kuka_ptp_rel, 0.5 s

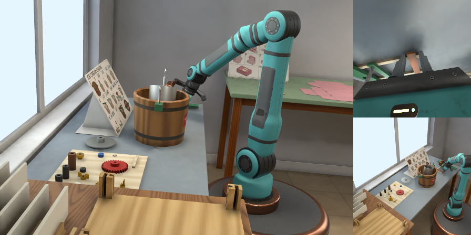R joints 41 -7 134 22 40 -61, 470 -279 26, 34 3 -94, -8 100 0, 34. Base. Camera 168 1664 645, 15 -94 -31, -98 -18 8

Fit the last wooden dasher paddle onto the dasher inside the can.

PTP_REL {A1 0.00, A2 0.14, A3 -0.09, A4 0.00, A5 0.04, A6 0.03}
GRIP(20.4)
